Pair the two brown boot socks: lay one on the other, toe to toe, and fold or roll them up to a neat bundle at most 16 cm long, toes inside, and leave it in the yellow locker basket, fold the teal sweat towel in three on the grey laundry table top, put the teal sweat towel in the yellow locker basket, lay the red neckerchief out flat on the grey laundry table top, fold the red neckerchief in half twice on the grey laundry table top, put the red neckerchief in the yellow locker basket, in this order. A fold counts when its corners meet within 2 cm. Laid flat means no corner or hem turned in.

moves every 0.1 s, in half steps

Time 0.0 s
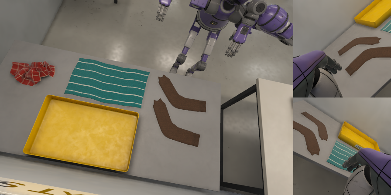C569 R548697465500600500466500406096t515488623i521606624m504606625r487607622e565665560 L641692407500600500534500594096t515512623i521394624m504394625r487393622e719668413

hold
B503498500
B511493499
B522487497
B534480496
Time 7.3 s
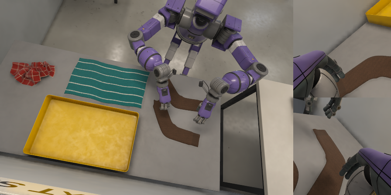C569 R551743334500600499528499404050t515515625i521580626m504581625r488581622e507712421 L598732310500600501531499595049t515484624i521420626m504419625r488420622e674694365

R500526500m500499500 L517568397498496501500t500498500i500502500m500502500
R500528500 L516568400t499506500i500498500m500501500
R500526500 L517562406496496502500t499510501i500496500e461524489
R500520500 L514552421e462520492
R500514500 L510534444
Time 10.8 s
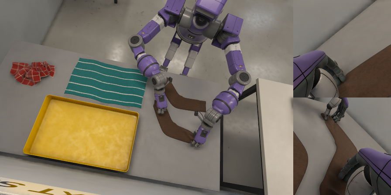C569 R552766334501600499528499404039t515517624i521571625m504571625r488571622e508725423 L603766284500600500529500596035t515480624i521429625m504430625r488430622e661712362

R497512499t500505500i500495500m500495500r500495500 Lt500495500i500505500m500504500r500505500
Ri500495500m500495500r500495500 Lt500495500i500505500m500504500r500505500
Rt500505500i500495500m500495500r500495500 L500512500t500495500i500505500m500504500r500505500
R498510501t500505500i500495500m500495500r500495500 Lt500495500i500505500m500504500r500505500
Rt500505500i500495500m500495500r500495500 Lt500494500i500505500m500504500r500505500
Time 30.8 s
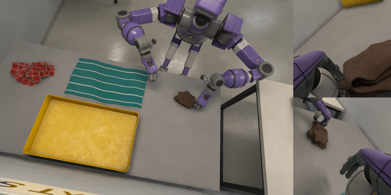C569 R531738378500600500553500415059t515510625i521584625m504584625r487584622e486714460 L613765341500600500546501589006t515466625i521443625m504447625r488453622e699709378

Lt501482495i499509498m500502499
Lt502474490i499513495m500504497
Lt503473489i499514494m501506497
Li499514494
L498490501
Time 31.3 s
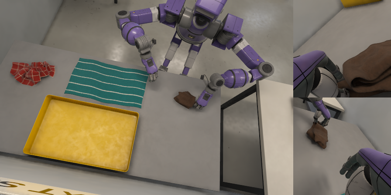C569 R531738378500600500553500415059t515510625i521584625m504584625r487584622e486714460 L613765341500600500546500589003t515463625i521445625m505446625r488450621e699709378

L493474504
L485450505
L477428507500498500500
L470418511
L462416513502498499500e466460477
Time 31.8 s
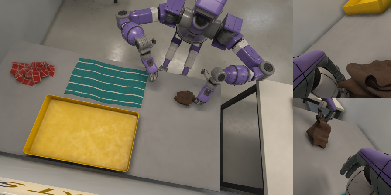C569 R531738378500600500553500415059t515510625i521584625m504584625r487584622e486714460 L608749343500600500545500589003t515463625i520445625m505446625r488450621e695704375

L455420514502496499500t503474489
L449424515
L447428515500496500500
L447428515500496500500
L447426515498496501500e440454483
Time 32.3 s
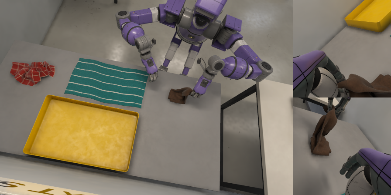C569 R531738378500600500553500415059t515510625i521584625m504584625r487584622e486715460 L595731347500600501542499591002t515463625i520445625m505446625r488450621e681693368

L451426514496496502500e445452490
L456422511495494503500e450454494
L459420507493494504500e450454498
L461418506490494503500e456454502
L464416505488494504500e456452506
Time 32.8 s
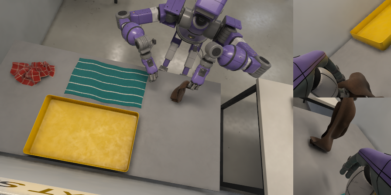C569 R531738378500600500553500415059t515510625i521584625m504584625r487584622e486715460 L582707350498600494537506593002t515463625i520445625m505446625r488450621e667681367

L469416500488494504500e462454510
L471416497488494504500e463456512
L475414495488494504500e465456515
L478412491489496505500e469458518
L481420489491496505500e473462518
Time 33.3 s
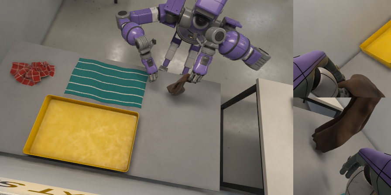C569 R531738378500600500553500415059t515510625i521584625m504584625r487584622e486715460 L576687348495599485532516593003t515462625i520444625m505445625r488450621e657669371

L488434490492496502500
L494456492494498501500
L498482496
L499496498
hold
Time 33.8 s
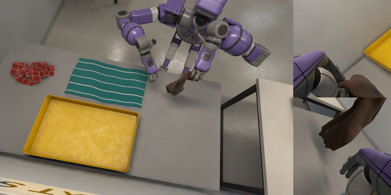C569 R531738378500600500553500415059t515510625i521584625m504584625r487584622e486714460 L574677346494598482530519593003t514462625i520444625m505445625r488450621e654664373

hold
hold
hold
hold
hold
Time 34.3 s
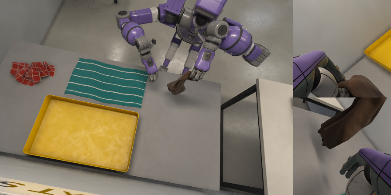C569 R531738378500600500553500415059t515510625i521584625m504584625r487584622e486714460 L574677346494598481530520593003t514462625i520444625m505445625r488450621e654664373

hold
hold
hold
hold
hold
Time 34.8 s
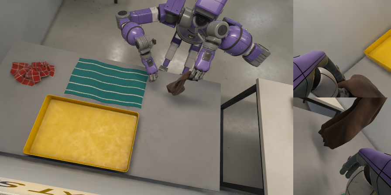C569 R531738378500600500553500415059t515510625i521584625m504584625r487584622e486714460 L574677346494598481530520593003t514462625i520444625m505445625r488450621e654664373

hold
hold
hold
hold
hold
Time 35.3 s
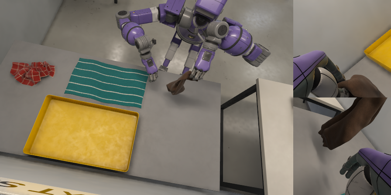C569 R531738378500600500553500415059t515510625i521584625m504584625r487584622e486714460 L574677346494598481530520593003t514462625i520444625m505445625r488450621e654664373

hold
hold
hold
hold
hold
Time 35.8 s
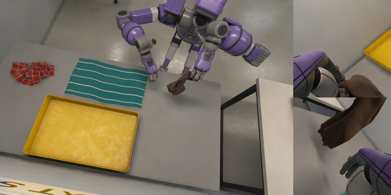C569 R531738378500600500553500415059t515510625i521584625m504584625r487584622e486714460 L574677346494598481530520593003t514462625i520444625m505445625r488450621e654664373

hold
hold
hold
hold
hold
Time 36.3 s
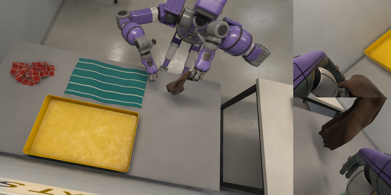C569 R531738378500600500553500415059t515510625i521584625m504584625r487584622e486714460 L574677346494598481530520593003t514462625i520444625m505445625r488450621e654664373

hold
hold
hold
Le495510494
Le489522488
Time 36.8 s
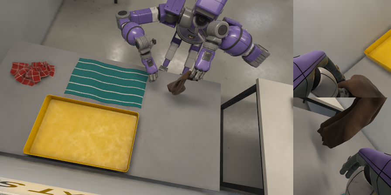C569 R531738378500600500553500415059t515510625i521584625m504584625r487584622e486714460 L574677346494598481530520593003t514462625i520444625m505445625r488450621e654665372

R497500499 L498500501e484524486
R482498505500504500500 L483500511500498500500e474512493
R461496511500506500500 L463502525e463496503
R438494516500510500500 L444502540500496500500
R423492516500512500500 L429500550
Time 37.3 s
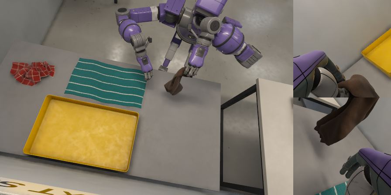C569 R521737380500600500548500413059t515510625i521584625m504584625r487584622e485714465 L565677353494598482528519594003t514462625i520444625m505445625r488450621e645667372

R413492519500514500500 L420500554500496500500
R414494521500514500500 L422502555502496499500
R413492519500514500500 L422504555
R413490519500512500500 L423510552503498501500
R424492518500512500500 L439532535503496501500e445502524
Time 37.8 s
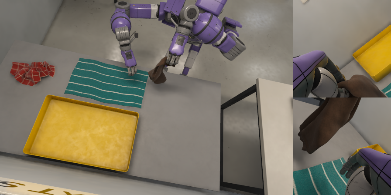C569 R498734386501600500538499407059t515510625i521584625m504584625r487584622e484711476 L545679367495598483526517595003t514462625i520444625m505445625r488450621e623663380

R440494515501510502500 L463556512504494500500e471516504
R470498506 L502566481504496500500e504528478
R497500499 L530566458504498500500
R515502495500496500500 L550558443504498500500
R521504494500494500500 L557550440506496499500
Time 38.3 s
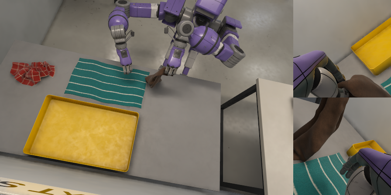C569 R494734387500600500536500407059t515510625i521584625m504584625r487584622e484711478 L549695359496599487522514596003t514462625i520444625m505445625r488450621e626671374

R524504495500494500500 L560542441
R526504494500496500500 L561538440504498498500
R531504491500494500500 L567542442505498497500e571526475
R535504489500494500500 L567546446506498499500
R538504487500494500500 L569550454504498500500
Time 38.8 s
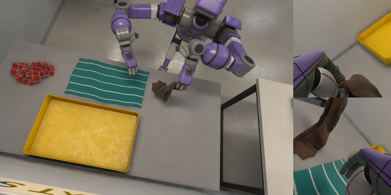C569 R502735384500600500541500409059t515510625i521584625m504584625r487584622e484712475 L566707344497600491521509597003t514462625i520444625m505445625r488450621e644679366

R543506487500494500500e501500479 L568554461504500498500
R548506485500492500500e501500479 L569558467504500498500
R548504485500492500500 L569558472504500498500
R549506482500494500500 L568560475506502499500
R552508483500494500500 L570562474
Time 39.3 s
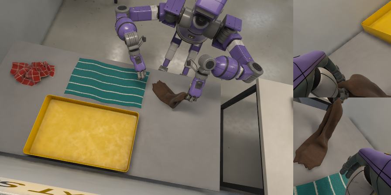C569 R515737380500600500547500412059t515510625i521584625m504584625r487584622e484713468 L585723336498600495522505597002t514462625i520444625m505445625r488450621e663691364

R550506484500494500500 L570560474504502498500
R550506484500494500500 L571562475504502498500
R554506482500492500500 L571562475504502500500
R555506481499492498500 L568562475504502500500
R560508481499492498500 L569562476504502498500
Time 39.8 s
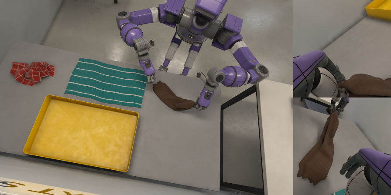C569 R528738376500600500552500414059t515510625i521584625m504584625r487584622e486715459 L601738330499600498523502597002t514462625i520445625m505445625r488450621e682701368

R562510480500492500500 L571562477502504499500
R567510477500492500500e514504453 L572562479502504499500
R569510476500492500500 L571560480500504500500
R567508477500492500500 L566556484500506500500
R563508479500492500500 L560552485
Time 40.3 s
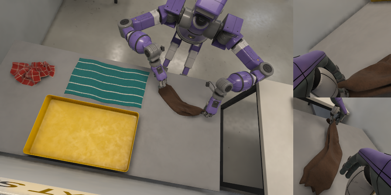C569 R547741369500600500558501419059t515510625i521584625m504584625r487584622e490717446 L621755324500600499528501596002t514462625i520444625m505445625r488450621e697708377

R550508484500494500500 L546540488500504500500
R535506489500496500500 L532528493
R525504492499496498500 L524520495500502500500
R521504494 L521516496
R513502495 L513512498
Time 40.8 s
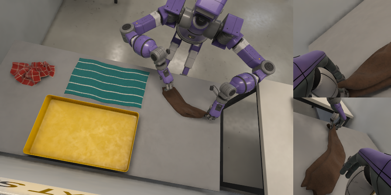C569 R555743367500600500561500421059t515510625i521584625m504584625r487584622e494719439 L629761322500600500530500595002t514462625i520444625m505445625r488450621e703710382

hold
R500500500
hold
L500498500500502500500
L500496500t502485494i500506497m499500499r499493502
L501494497t501507499i501489500m499485500r499485502
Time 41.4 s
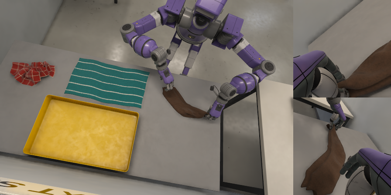C569 R556743367500600500561500421059t515510625i521584625m504584625r487584622e494719438 L629762322500600500531500595003t514462624i520444625m504445625r487449622e704710382

L500492500t500525500i501476500m500479500r500474501e503490501
L500492500t500529500i500477500m500476500r500474499
L500492500t500521500i500483500m500485500r501483498
L500492500t500508500i500494500r501492499
L500492500t500501500i500498500
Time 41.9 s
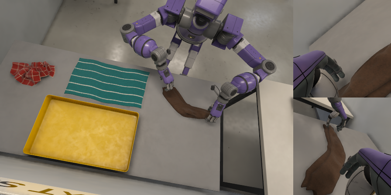C569 R556743367500600500561500421059t515510625i521584625m504584625r487584622e494719438 L630760322500600500531500595056t515489624i521418625m504418625r487418622e704709382

L500490500r500499500
L500476500
L502462499500502500500
L511446486500514500500
L521436471500530500500
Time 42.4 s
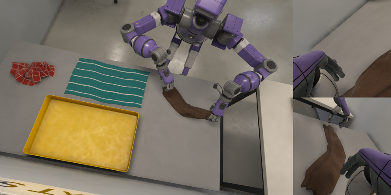C569 R556743367500600500561500421059t515510625i521584625m504584625r487584622e494719438 L630754322500600500532500595056t515488624i521418625m504417625r488417622e705707382

L533444459500544500500
L539464453502550499500
L541474448500554500500
L538478447500554500500
L539480449500554500500
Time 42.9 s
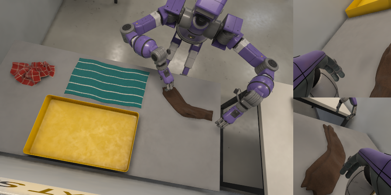C569 R556743367500600500561500421059t515510625i521584625m504584625r487584622e494719438 L640741308500600501572500569056t515488624i521418625m504417625r487417622e703705381

L536480452498552501500e460492466
L528484463497542499500
L520488474497528499500
L512494485499516498500
hold
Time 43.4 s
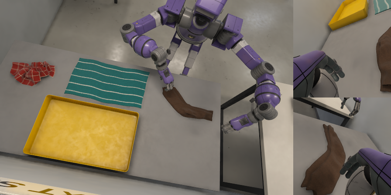C569 R556743367500600500561500421059t515510625i521584625m504584625r487584622e494719438 L647737300499600500591500542056t515488624i521418625m504417625r487417622e695704375

hold
hold
R511518495
R526538489498502501500
R542564481497504499500
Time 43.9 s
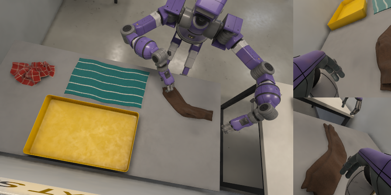C569 R558747365500600500561500421059t515510625i521584625m504584625r487584622e496721437 L647737300500600500591500542056t515488624i521418625m504417625r487417622e694704374

R552578478497506499500
R543578483e522536482
R529568487497504499500
R514546493
R506530499
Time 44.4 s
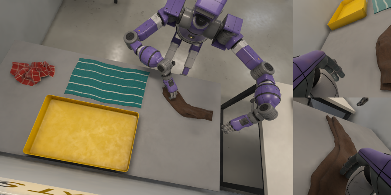C569 R567764361501600498558498418059t515510625i521584625m504584625r487584622e501730433 L647737300500600500591500542056t515488624i521418625m504417625r487417622e694704374

hold
hold
hold
R498506501
hold
hold
R500508500
Ri500501501m501501501
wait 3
Rt500501499
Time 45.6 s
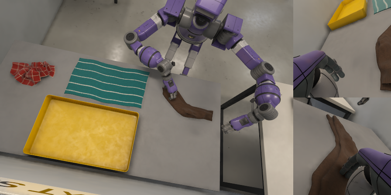C569 R568765361501600498558497418060t515509624i521584626m505584626r487584622e501731434 L647737300500600500591500542056t515488624i521418625m504417625r487417622e694704374

R499508503503500501500t500503500m500498500r500497500
Rt500505500i500498499m500495500r500495500
Rt500506501r500495500
R500508500t500505500i500496500m500495500r500495500
Ri500495500m499495500r500495500
Rt500504500i500495500m499495500r500495500
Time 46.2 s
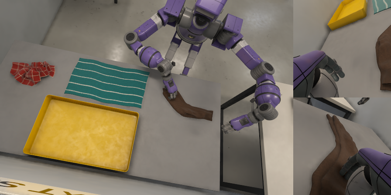C569 R568765361501600498558498418051t515514624i521581625m504579625r487577622e501731433 L647737300500600500591500542056t515488624i521418625m504417625r487417622e694704374

Rt500504500i500495500m500495500r500495500
R499510503t500504500i500495500m500495500r500495500
Rt500505500i500495500m500495500r500495500
R499508503i500495500m500495500r500494500
Rt501505500i500495500m500495500r500494500
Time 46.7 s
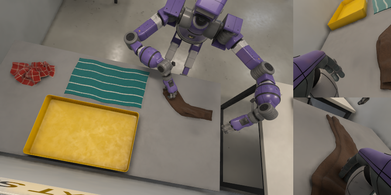C569 R568765361501600498558498418040t514517624i521574625m504572625r487569622e501731433 L647737300500600500591500542056t515488624i521418625m504417625r487417622e694704374

Rt501505500i500495500m500495500r500494500
Rt501505500i500495500m500496500r500494500
R498510501t500505500i500495500m500496500r500494500
Rt500505500i500495500m500496500r500494500
Rt500506500i500495500m500496501r500494500
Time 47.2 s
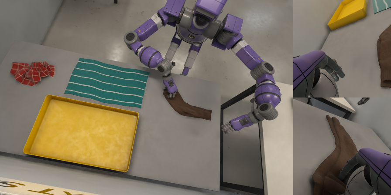C569 R568765361501600498558498418030t515522625i521568625m504566625r487560622e501731433 L647737300500600500591500542056t515488624i521418625m504417625r487417622e694704374

R498508501t500506500i500495500m500496501r500494500
Rt500506500i500495500m500495500r500494500
Rt500506500i500495500m500495500r500494499
R499510503t500506500i500494500m500495500r500494499
Rt500507500i500494500m500495500r500495500
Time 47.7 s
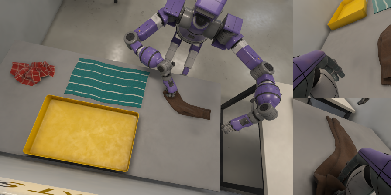C569 R568765361501600498558498418014t515530625i521560626m504558625r487551622e501731433 L647737300500600500591500542056t515488624i521418625m504417625r487417622e694704374

Rt500507500i500494500m500495500
R499508503t500508499i500494500m500495500
Rt500509499i500493500m500495500
Rt500504499i500493499m500494500
Ri500492498m500496500
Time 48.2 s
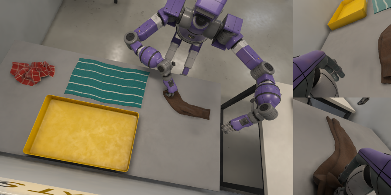C569 R568765361501600498558498418005t515533626i521554627m504553626r487548622e501730433 L647737300500600500591500542056t515488624i521418625m504417625r487417622e694704374

Rt501515496i500491497m501496498
Rt502526491i499488495m501494496
Rt503533487i498484493m501492495
Ri498484493
R502494499500500500500
R505480497502498499500
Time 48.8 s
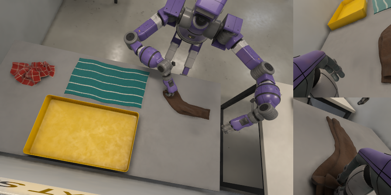C569 R568765361500600498557498418003t516535626i523552626m504553626r487548622e501730433 L647737300500600500591500542056t515488624i521418625m504417625r487417622e694704374

R514458493502496499500t502530488m500491496
R526430485500494500500
R541414475500490500500
R559420461502484499500
R574434451502480499500
